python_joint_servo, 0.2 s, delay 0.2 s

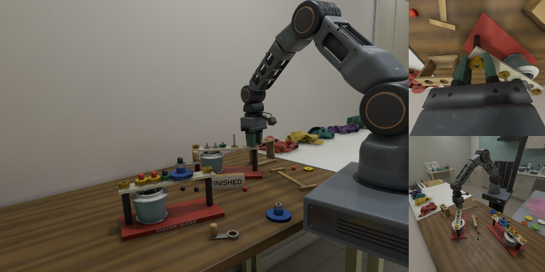R joints 16 37 94 0 48 169, 535 -137 132, 0 0 -100, 8 100 0, 27. Torso joints 576. Base. Camera -54 691 365, 71 -68 -19, -70 -71 -6
arm.servo_j([0.280, 0.652, 1.645, -0.002, 0.842, 2.945])
arm.gripper.move(0.027)
torso.move(0.576)
base.move(0.000, 0.000, 0.000)

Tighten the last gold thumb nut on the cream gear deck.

arm.servo_j([0.281, 0.650, 1.643, -0.002, 0.846, 2.945])
arm.gripper.move(0.042)
